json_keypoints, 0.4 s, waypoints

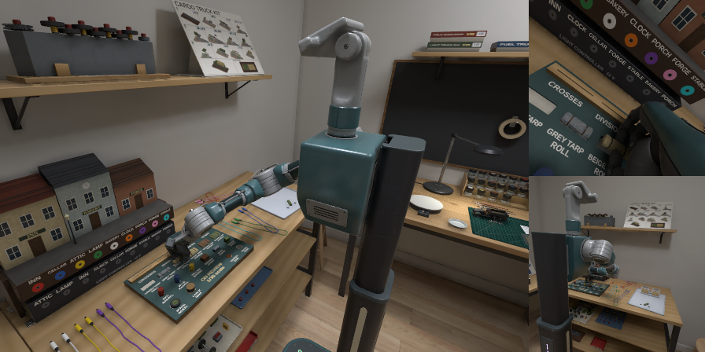R 508 190 26, 0 0 -100, 100 0 0, 4, tips 17 33 106, 18 59 108, 7 45 63, -10 42 56, -22 41 52. Base. Camera -118 651 680, 48 -78 -40, -85 -53 2
{"arm": {"points": [508.0, 189.8, 145.7, 496.6, 190.0, 25.7, 520.1, 189.9, 25.8], "thumb": [17.1, 33.1, 106.5], "index": [18.2, 58.6, 108.2], "middle": [6.6, 44.6, 63.4], "ring": [-10.4, 42.2, 56.5], "little": [-21.8, 41.4, 51.8]}, "base": [0.0, 0.0, 0.000]}

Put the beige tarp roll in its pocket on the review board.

{"arm": {"points": [507.8, 189.9, 138.0, 498.1, 190.1, 18.0, 518.2, 190.0, 18.0], "thumb": [17.0, 36.3, 105.3], "index": [19.6, 53.9, 105.7], "middle": [6.6, 44.1, 64.1], "ring": [-10.6, 42.5, 56.1], "little": [-21.1, 40.6, 52.5]}, "base": [-0.1, 0.1, 0.000]}
